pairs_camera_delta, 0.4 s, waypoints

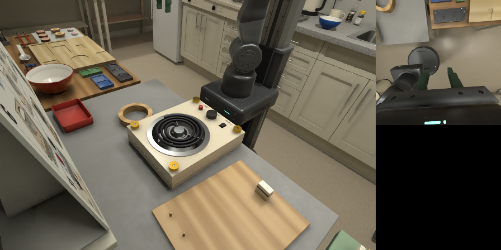R -96 -463 866, -8 75 65, -65 -54 54, 46. Base. Camera 1345, 8 -76 -65

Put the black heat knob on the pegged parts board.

position x=+62 y=+93 z=-100 rotation rx=-0.3 ry=+0.1 rz=-0.2 | base forward=+0 left=+0 turn_left=+0.0
